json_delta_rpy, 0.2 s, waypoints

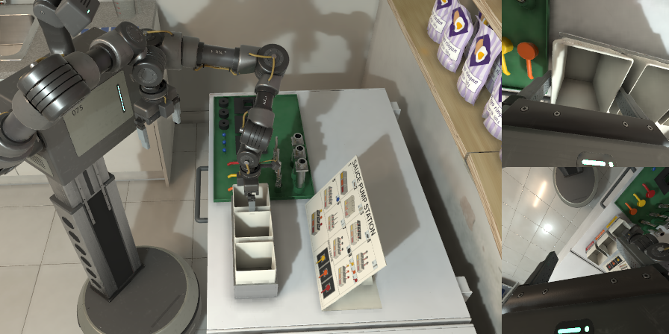R 313 48 542, 0 0 -100, 0 100 0, 110. L 456 259 144, 5 -5 -100, 62 -78 7, 110. Base. Camera 1050 -587 1434, -39 55 -74, 82 58 0

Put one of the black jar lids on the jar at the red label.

{"right": {"position": {"x": -0.8, "y": 0.8, "z": 0.4}}, "left": {"position": {"x": 0.0, "y": 0.0, "z": 30.0}}, "base": {"forward": -0.4, "left": 0.0, "turn_left": 0.0}}
